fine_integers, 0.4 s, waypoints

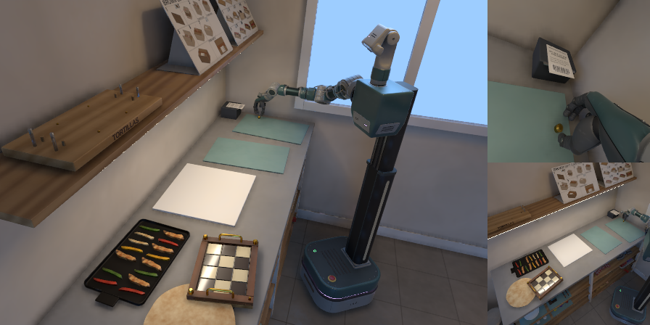R 308 -790 49, 0 0 -100, 38 -92 0, 32, tips 15 23 125, 24 70 125, 7 70 125, -10 41 66, -21 39 60. Base. Camera 1049 1233 1009, -26 -81 -53, -96 28 3
30768,-79049,4854,-30793,-6098,-76,3185,1496,2329,12459,2420,7023,12537,664,7006,12543,-985,4059,6556,-2140,3861,5959,0,0,0

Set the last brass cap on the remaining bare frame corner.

30842,-78806,2081,-30790,-6096,-79,3183,1513,2299,12432,2420,6980,12535,661,6985,12542,-989,4058,6500,-2117,3857,5967,16,10,0
